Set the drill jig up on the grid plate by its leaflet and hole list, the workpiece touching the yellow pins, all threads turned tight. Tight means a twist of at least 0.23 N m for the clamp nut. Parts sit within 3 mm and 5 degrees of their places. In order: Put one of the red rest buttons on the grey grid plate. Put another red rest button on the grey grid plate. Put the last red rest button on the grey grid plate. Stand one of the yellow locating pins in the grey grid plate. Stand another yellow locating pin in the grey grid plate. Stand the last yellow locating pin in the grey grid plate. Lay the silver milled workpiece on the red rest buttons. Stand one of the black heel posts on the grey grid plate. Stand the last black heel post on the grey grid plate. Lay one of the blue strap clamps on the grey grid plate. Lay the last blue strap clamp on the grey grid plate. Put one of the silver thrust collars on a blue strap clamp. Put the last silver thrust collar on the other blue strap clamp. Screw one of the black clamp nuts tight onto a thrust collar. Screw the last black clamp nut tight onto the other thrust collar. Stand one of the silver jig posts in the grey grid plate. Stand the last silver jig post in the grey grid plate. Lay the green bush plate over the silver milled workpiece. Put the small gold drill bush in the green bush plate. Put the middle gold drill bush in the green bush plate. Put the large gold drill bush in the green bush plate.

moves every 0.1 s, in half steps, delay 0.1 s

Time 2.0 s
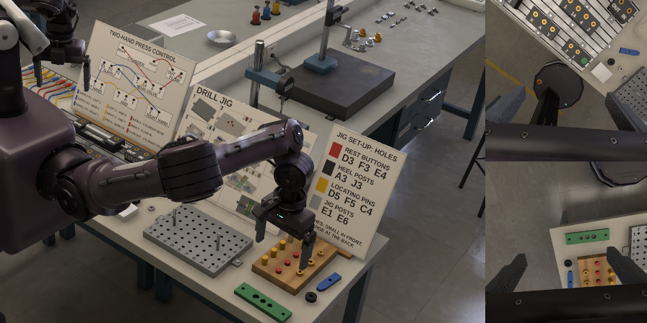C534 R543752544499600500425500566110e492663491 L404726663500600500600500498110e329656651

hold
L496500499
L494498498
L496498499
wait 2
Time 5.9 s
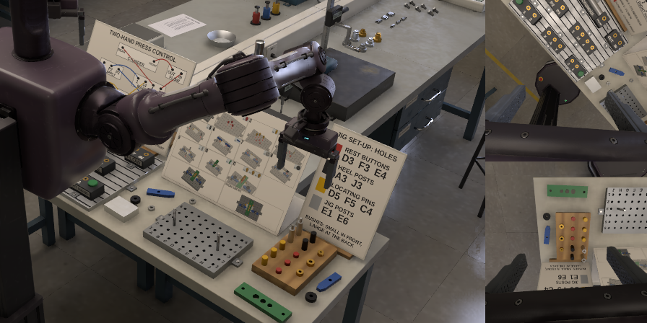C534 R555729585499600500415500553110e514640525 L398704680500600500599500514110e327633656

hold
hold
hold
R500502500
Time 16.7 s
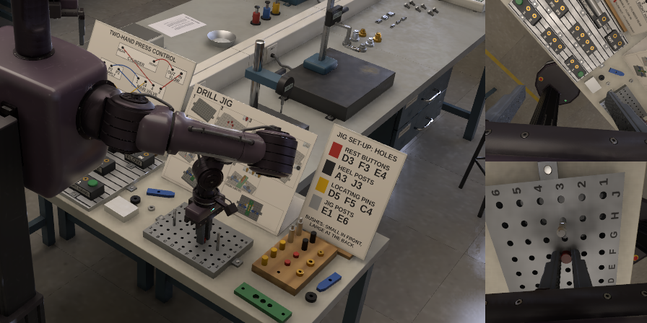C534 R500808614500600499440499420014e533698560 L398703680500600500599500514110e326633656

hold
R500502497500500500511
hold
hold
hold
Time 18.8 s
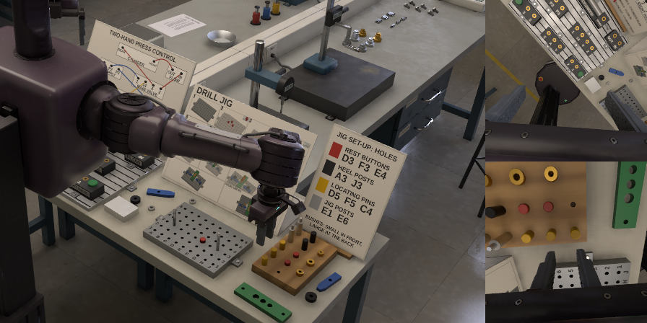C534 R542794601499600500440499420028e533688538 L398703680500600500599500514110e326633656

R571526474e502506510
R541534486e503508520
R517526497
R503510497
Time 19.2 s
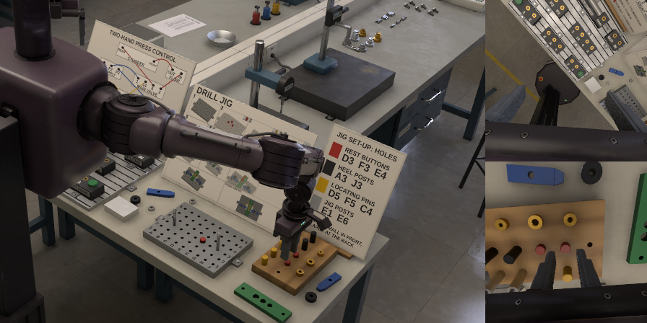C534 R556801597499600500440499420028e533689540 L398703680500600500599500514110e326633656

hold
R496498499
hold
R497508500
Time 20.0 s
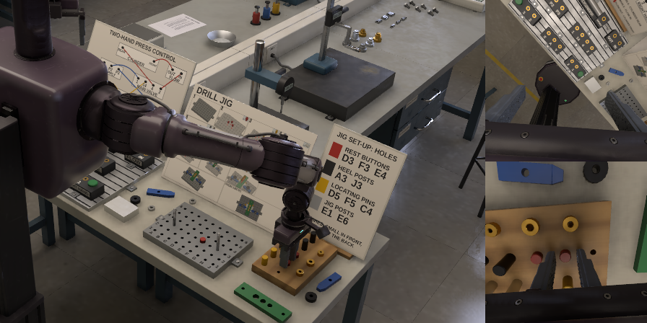C534 R555807597499600499440499420028e533691542 L398703680500600500599500514110e327633656

hold
R497498500501500499479
hold
R499498499500500500500
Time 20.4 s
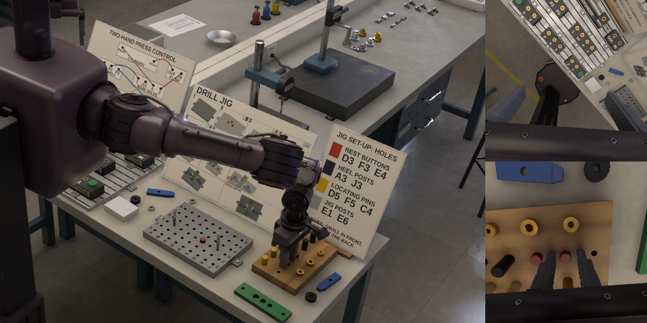C534 R555807597500600500440500420028e533691542 L398703680500600500599500514110e326633656

hold
hold
hold
R496494499
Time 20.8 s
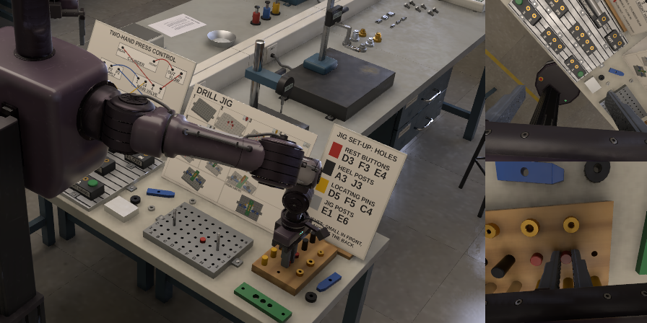C534 R556807597500600500440500420014e533691542 L398703680500600500599500514110e326633656

R496478499
R496458499
R486438503
R472434509
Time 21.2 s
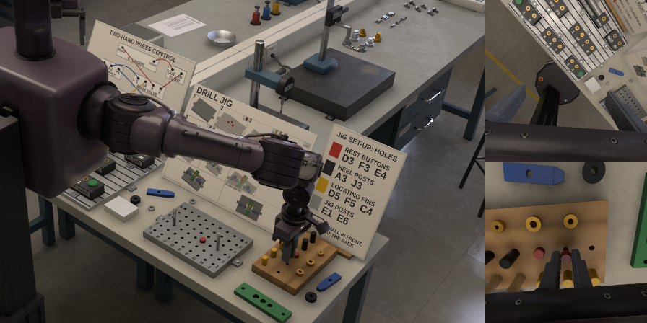C534 R555801597500600500440500420014e533690540 L398703680500600500599500514110e326633656

R444456524
R418486538
R407504544
R405510543e507506542
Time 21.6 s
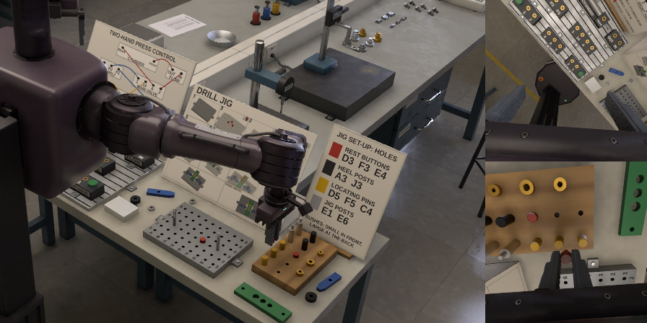C534 R539794605500600500440500420014e533689540 L398703680500600500599500514110e327633656

R405510543e507504548
R405510543
R404510541
R405510540
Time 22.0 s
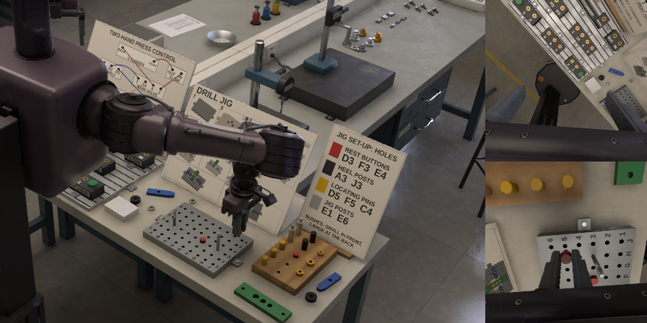C534 R518797614500600500440500420014e534691552 L398703680500600500599500514110e326633656

R408510540
R415512538
R440518526
R468522514501500501500
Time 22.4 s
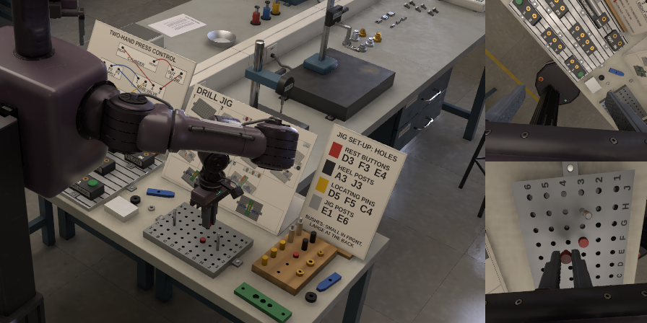C534 R501800622500600499440500420014e532696565 L398704680500600500599500514110e326633656

R486516503
hold
hold
hold
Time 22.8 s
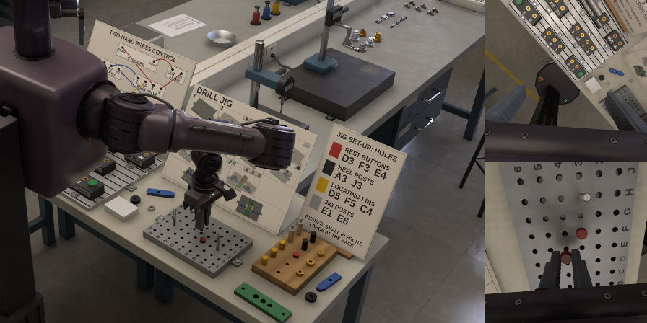C534 R499802623499600500440500420014e532698567 L398703680500600500599500514110e326633656

R499504499e499496510
R499508499
R500508500
R500508497
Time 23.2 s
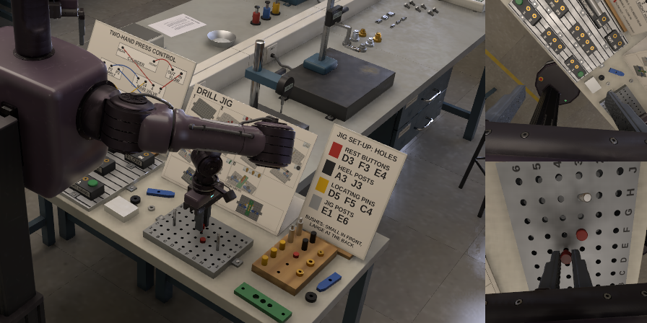C534 R499804623499600500440500420014e532698567 L398703680500600500599500514110e326633656

R500510497
R500510497
R500514497
R500518497
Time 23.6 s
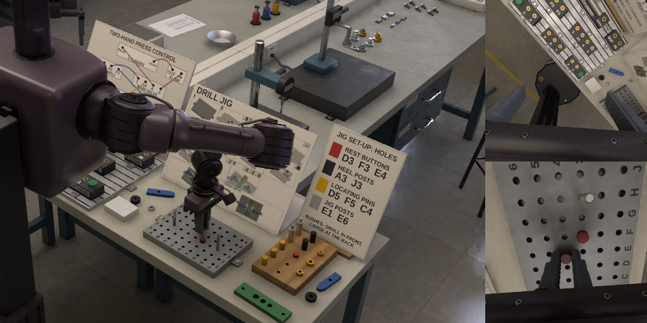C534 R499806623499600500440500420014e532698568 L398703680500600500599500514110e326633656

hold
hold
hold
R500500497500500500511
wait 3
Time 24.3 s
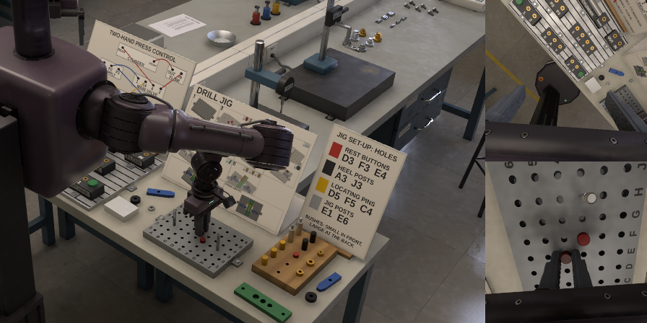C534 R499808623499600500440500420015e531700568 L398703680500600500599500514110e326633656

hold
hold
R499492499
R499478499
R510466495
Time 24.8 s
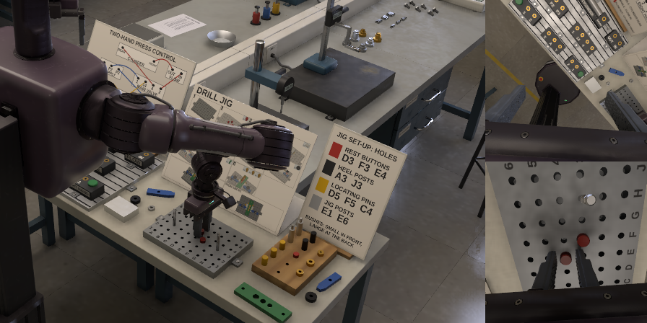C534 R499807623499600500440500420025e532699567 L398703680500600500599500514110e326633656

R528458491500496500500
R555466483500486500503
R581482475500472500500
R598494469500462500500
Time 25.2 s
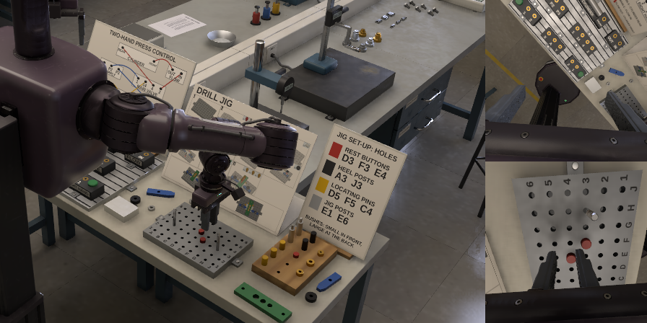C534 R508800620499600500447500415025e534694559 L398703680500600500599500514110e326633656

R601496469500458500500e504476460
R601496469500456500500
R600496470501456499500
R598496469500456497500
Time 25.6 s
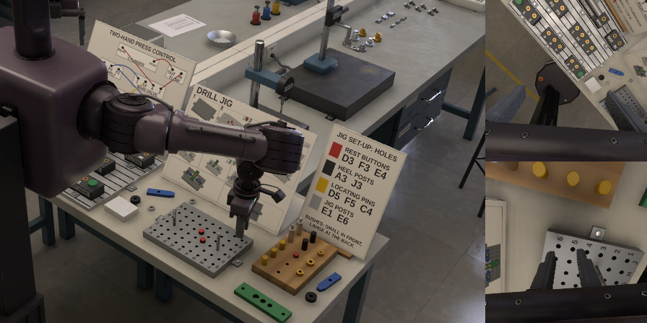C534 R528799614499600500472500404028e534690552 L398703680500600500599500514110e326633656

R600496470500456497500
R597496470500460500500
R591498470500468500500
R573504478501478499500
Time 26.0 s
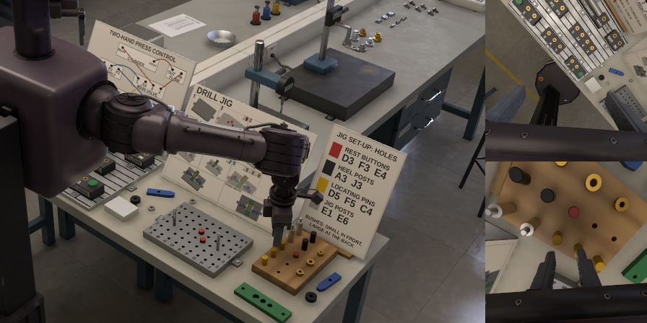C534 R553799607499600500507500400028e534688548 L398703680500600500599500514110e326633656

R543514486
R518514492499498499500
R506506497
hold
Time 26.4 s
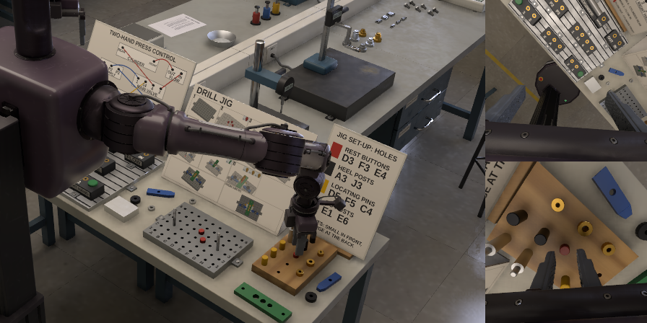C534 R562801604499600500514500401028e534690550 L398703680500600500599500514110e326633656

hold
hold
hold
hold
R494496500
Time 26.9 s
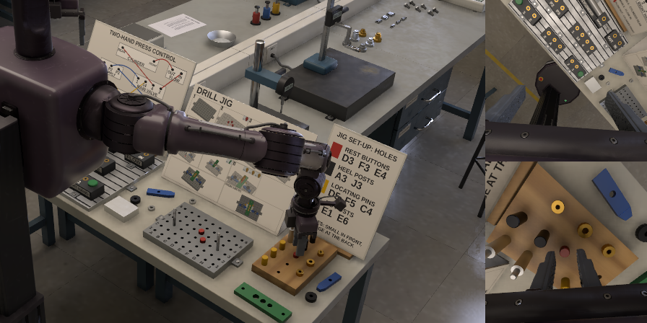C534 R562802604500600500514500401028e534690550 L398703680500600500599500514110e326633656

Re502494510
hold
hold
hold
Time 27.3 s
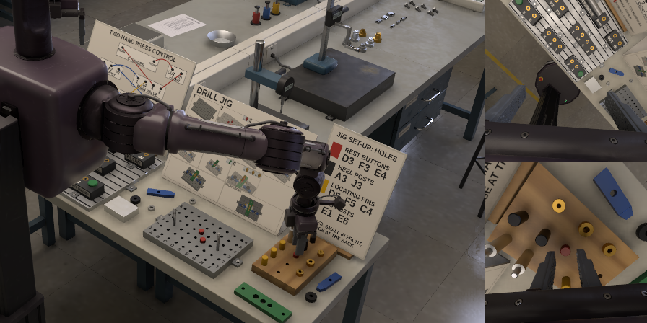C534 R562801604500600500514500401028e534689550 L398703680500600500599500514110e326633656

R497518500
R494534500
R494528500
R497512500
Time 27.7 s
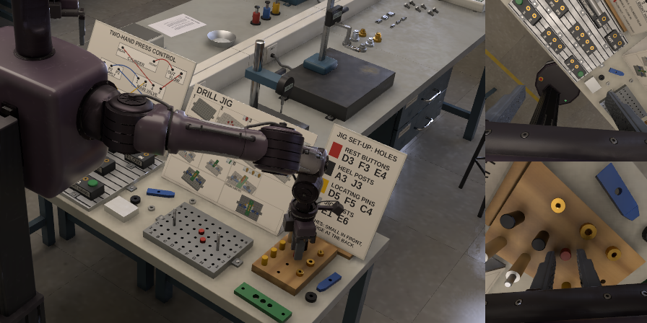C534 R561806605499600500514500401028e534690552 L398703680500600500599500514110e326633656

hold
hold
R499498499500500500479
hold
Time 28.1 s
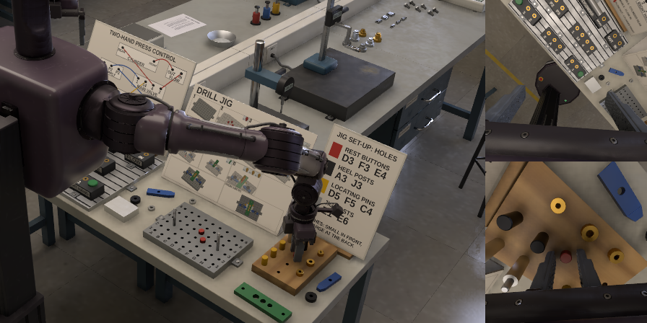C534 R562807605499600500514500401028e534691553 L398703680500600500599500514110e326633656

hold
hold
hold
hold
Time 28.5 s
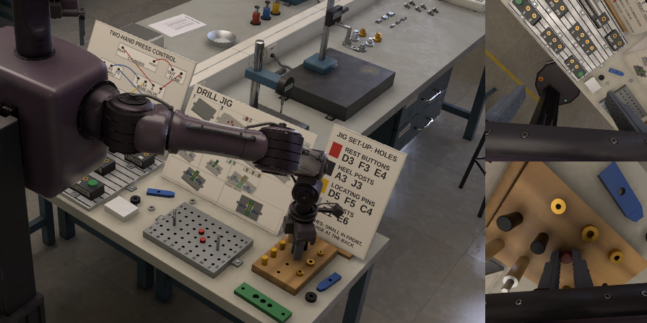C534 R562807605499600500514500401015e534691553 L398703680500600500599500514110e326633656

R497494500
R497476500
R496456499
R482442502
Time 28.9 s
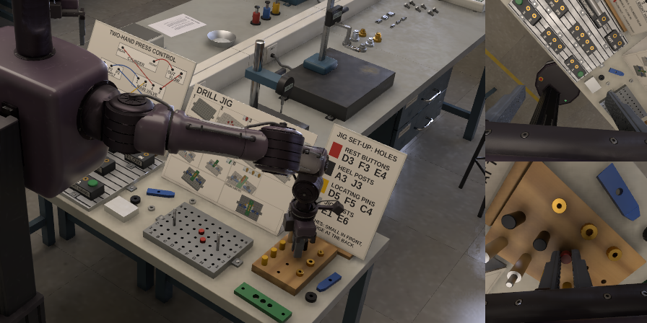C534 R562804605499600500514500401014e534690552 L398703680500600500599500514110e326633656

R462438505
R432454513
R410478520500500500500
R402494523
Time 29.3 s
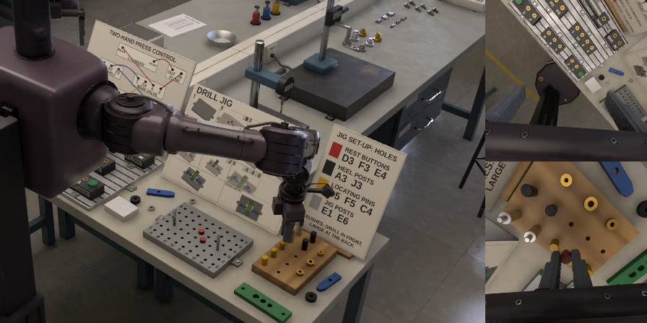C534 R551793607500600500514500401014e534686546 L398703680500600500599500514110e326633656

R399502523e502502521
R396506523e502502532
R399506523
R399506520
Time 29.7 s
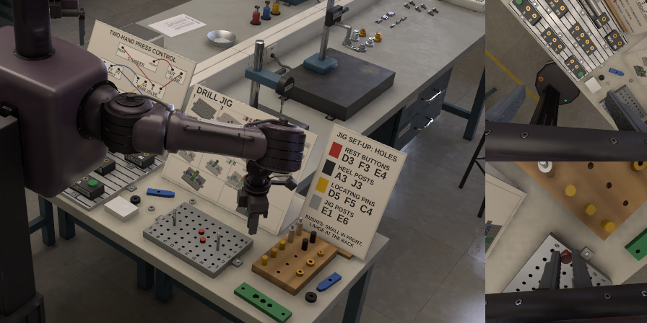C534 R526794613500600500514500401014e534687550 L398703680500600500599500514110e326633656

R397506522
R399506523
R400506521
R403510521e491516568
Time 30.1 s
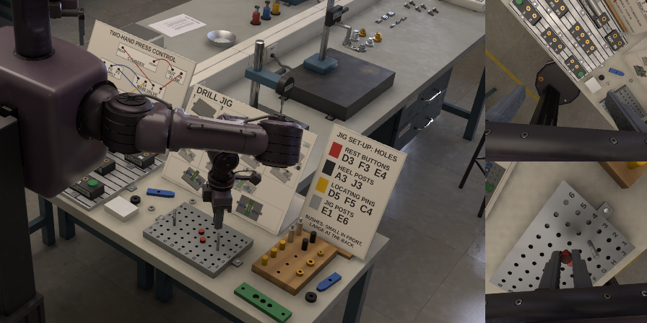C534 R506796618500600500514500401014e534690558 L398703680500600500599500514110e326633656

R413516520e487518570
R442526512e486524550
R472530504e491520527
R489518500
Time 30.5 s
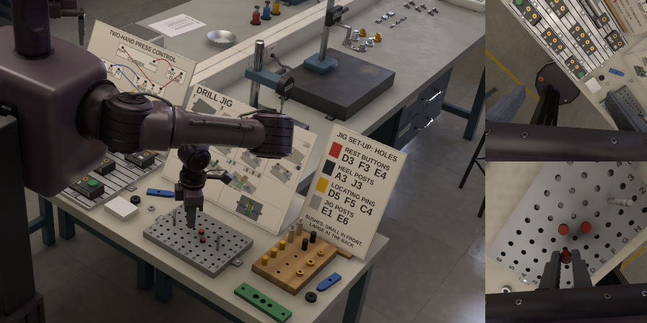C534 R491801622500600499514499401014e532694571 L398704680500600500599500514110e326633656

R497506497
hold
hold
hold
